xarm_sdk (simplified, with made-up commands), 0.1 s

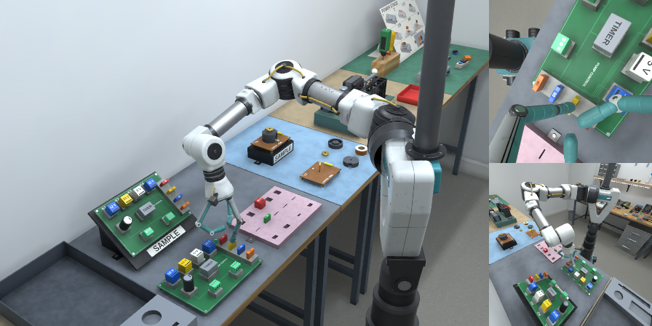R 459 -148 63, -22 14 -97, 84 -48 -26, 9, tips 0 1 198, 14 8 146, -13 8 146. Base. Camera 267 1154 1118, 10 -85 -52, -99 -10 -2
arm.set_servo_cartesian([458.7, -147.6, 62.6, -164.9, -0.7, 60.2])
arm.set_gripper_position(44)
arm.move_thumb(0.0, 1.4, 197.9)
arm.move_index(13.7, 7.6, 145.7)
arm.move_middle(-13.4, 7.9, 145.9)
base.move(0.0, 0.0, 0.0)

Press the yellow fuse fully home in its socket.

arm.set_servo_cartesian([459.8, -148.7, 64.4, -165.0, -0.4, 60.1])
arm.set_gripper_position(43)
arm.move_thumb(0.0, 1.4, 201.0)
arm.move_index(13.5, 8.4, 145.6)
arm.move_middle(-13.2, 8.3, 146.0)
base.move(-0.2, 0.1, 0.0)
